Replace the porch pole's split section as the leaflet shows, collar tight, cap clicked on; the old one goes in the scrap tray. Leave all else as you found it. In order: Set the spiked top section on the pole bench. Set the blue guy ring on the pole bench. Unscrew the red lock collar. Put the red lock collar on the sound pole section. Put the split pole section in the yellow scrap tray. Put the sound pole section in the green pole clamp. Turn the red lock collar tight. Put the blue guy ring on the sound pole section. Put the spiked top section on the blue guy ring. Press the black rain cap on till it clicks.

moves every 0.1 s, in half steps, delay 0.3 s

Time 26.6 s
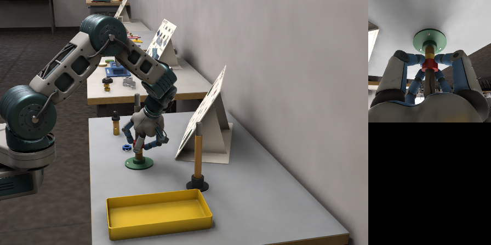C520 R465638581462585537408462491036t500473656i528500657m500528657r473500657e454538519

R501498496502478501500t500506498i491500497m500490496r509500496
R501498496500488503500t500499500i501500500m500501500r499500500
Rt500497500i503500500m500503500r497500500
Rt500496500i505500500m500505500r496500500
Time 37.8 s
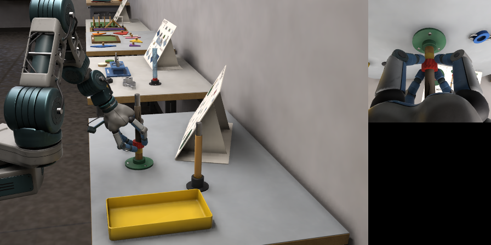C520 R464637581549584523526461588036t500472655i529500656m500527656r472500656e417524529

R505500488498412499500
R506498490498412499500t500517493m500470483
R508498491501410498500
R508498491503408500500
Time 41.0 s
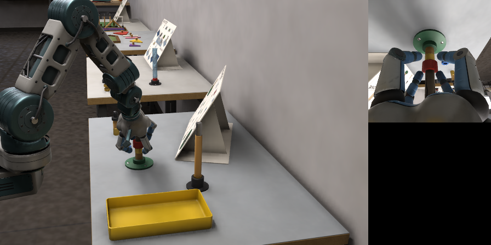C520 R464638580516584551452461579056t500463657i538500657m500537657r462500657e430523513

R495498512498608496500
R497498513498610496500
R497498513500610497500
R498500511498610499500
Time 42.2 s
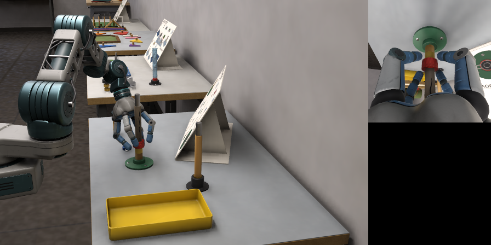C520 R464637582527584453591462483056t500463657i538500657m500538657r462500657e424543563

R500500500500516500500i496500500m500496500r504500500
R500500500500498500500t500498501i497500501m500497501r502500501
R500500500500482500500i501500501m500496501r503500501
R497500497500466500500t500502500i496500499m500497499r503500499
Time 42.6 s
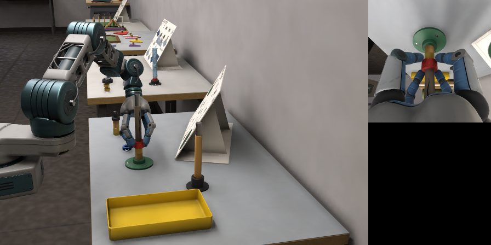C520 R464637582512584447582462457045t500467657i532500657m500531657r468500657e430546567

R494500498500448500500t500512496i482500493m500483493r517500493
R494498498500432500500t500520491i469500484m500472484r528500485
R493498496500418500500t500522489i465500480m500467480r532500481
R493496496500412500500t500520490m500468481r531500482
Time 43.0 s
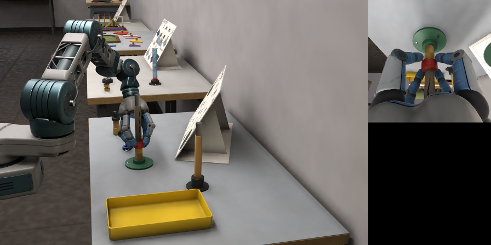C520 R464637582523584451589461477040t500469657i530500657m500527657r472500657e426543564

R492496493498410499500t500519491
R492496493498410499500i466500481e468464424
R494496492497410500500
R495494490497410500500
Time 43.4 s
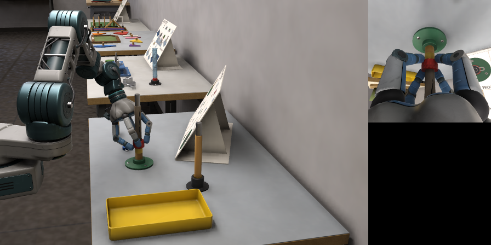C520 R464638582548584474586461533037t500470655i529500657m500526656r474500656e418535552

R495496490497410500500
R496496489500410500500
R498496487500410500500
R498496487498410499500
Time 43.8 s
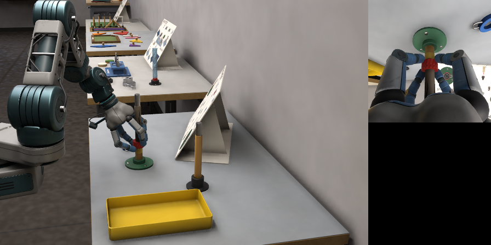C520 R464637582554584509548461579037t500471655i529500657m500526656r474500656e415527536

R501498487497410500500
R501498487497410500500
R503496487500410500500e556506440
R503496487501410498500i466501480r530501483e556520448
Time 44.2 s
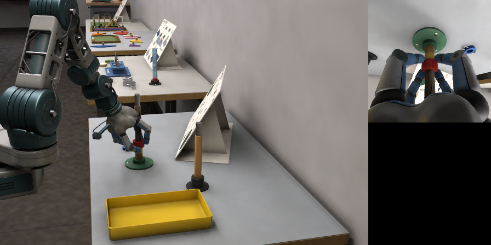C520 R464637581537584539490461592037t500471655i529500657m500526657r474500656e422522521

R505496488501410498500
R506496490501410498500
R508496491503408500500
R509496492503408500500
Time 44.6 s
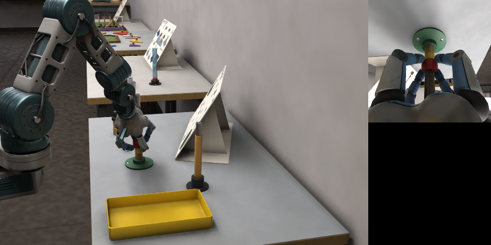C520 R464637581505584553436462567037t500470656i529500657m500526656r474500656e435525513

R509496492503410500500t500519492i466501481m501468481r531501482
R510496495501416498500
R510496495501424498500i466501481m501468481r531501482
R510496495502436501500i466501481m501468481r531501482
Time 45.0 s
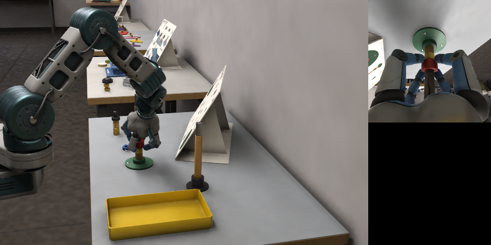C520 R464637581471584546409461513037t500470656i529500657m500526656r474500656e450534515

R508496494502452501500i466501480m501468481r531501482
R508496494502468501500t500511496i480501491m500481491r518501492
R508496494501482498500t500501499i498500499m500498499r502500499
Rt500498500i502500500m500502500r498500500
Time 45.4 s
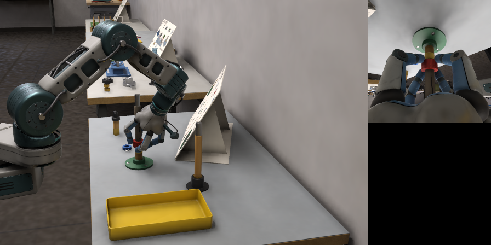C520 R464637581453584527413461470037t500470656i529500657m500526656r474500656e459542524

R507496492500498500500t500496500i504500500m500503500r497500500
Rt500494500i507500500m500508499r493500499
Rt500494501m500509500r493500500
R502498501t500497501r494500499
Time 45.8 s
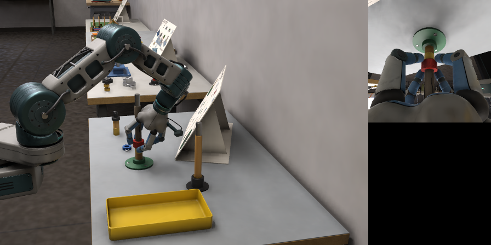C520 R465637581451584523416462462043t500467656i531500657m500530657r468500657e460543525

R500500503r497500500
R499500502500502500500m500501501
R498500499502514501500
R497500497502530501500i501500500
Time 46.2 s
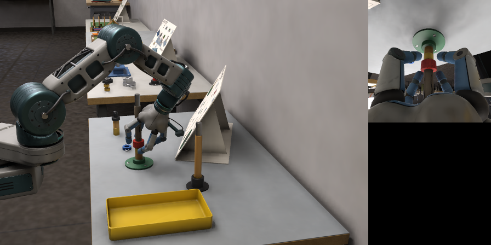C520 R466637581451584523416461462057t500462657i537500657m500538657r462500657e460543525

R495500496500552500500r501500501
R495498496500572500500
R495498493500590500500
R494500492500602500500e422448450
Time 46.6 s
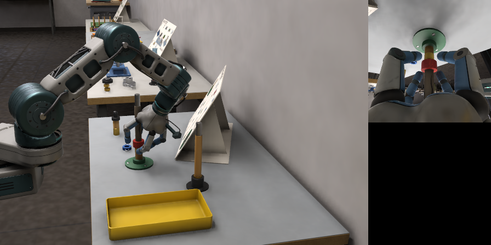C520 R465637581457584533410461481057t500462657i538500657m500538658r462500657e457540521

R491500495498608499500
R490498496500608497500
R490500499500608497500
R490500502498608499500
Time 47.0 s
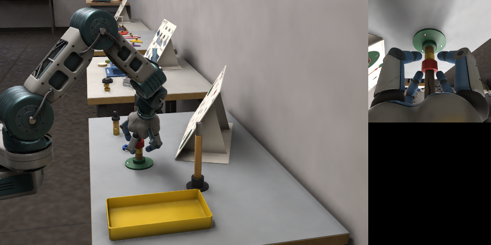C520 R465637580489584553420461545057t500462657i538500657m500538658r462500658e442529512

R490500505498606499500
R493498508498604499500e433498564
R495496509500606497500e440514572
R496496510500610497500
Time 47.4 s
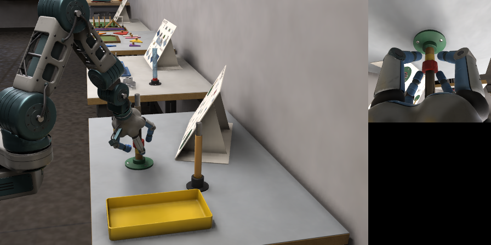C520 R464637580529584545474462589057t500462657i538500657m500538658r463500658e425521518

R497498513500610497500
R498500514497610497500
R498500511497610497500
R501500511498610499500
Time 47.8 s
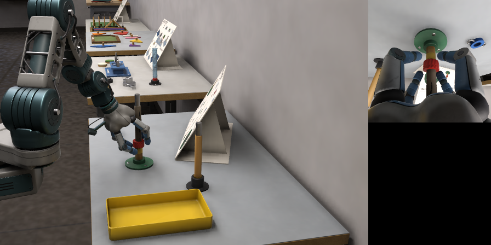C520 R464637581552584512544461581057t500462657i538500657m500538658r463500658e416525534

R502500510498610499500
R503502508498608499500
R505502507500600500500
R505502504499588502500t500502501i498500501m500495500r504500500e546548554
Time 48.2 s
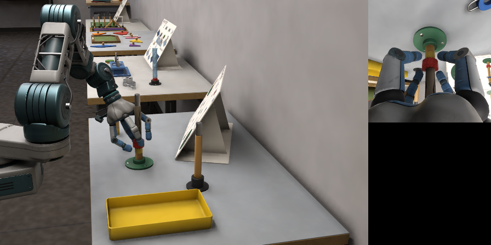C520 R464636581545584470589461525057t500462657i538500657m500538658r463500658e418535554

R504500501499568502500t500511501i489500501m500489500r511500500
R503500503500548500500t500511500i489500500m500494499r506500499
R502500501500526500500t500506500i494500500m500494500r506500500
Rt500502499i496500498m500497499r503500499
